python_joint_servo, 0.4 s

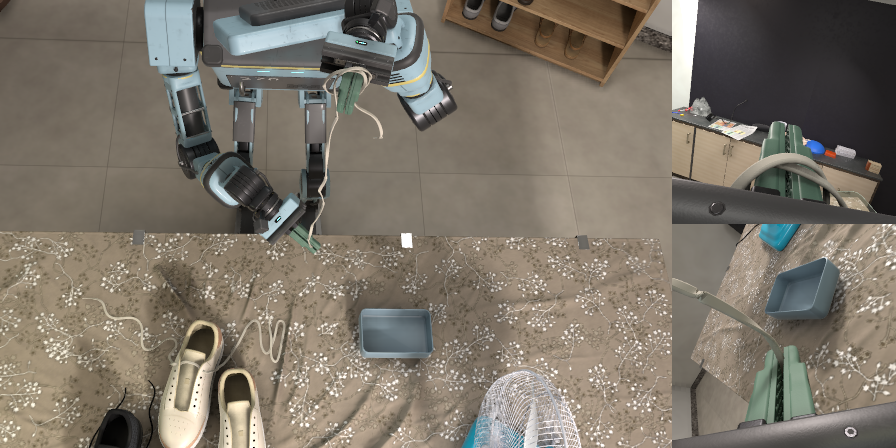R joints 56 -6 -28 111 -149 74 25, 538 80 174, 50 75 -42, 49 -65 -58, 3. L joints 144 10 -35 77 -150 79 30, 582 97 795, 96 -24 11, -24 -97 0, 2. Torso joints 373. Camera 1219 -3 1694, -44 8 -90, 2 100 8
right.servo_j([0.972, -0.097, -0.482, 1.942, -2.606, 1.295, 0.429])
right.gripper.move(0.003)
left.servo_j([2.509, 0.177, -0.612, 1.336, -2.612, 1.382, 0.531])
left.gripper.move(0.002)
torso.move(0.373)

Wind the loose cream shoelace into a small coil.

right.gripper.move(0.043)
left.gripper.move(0.006)
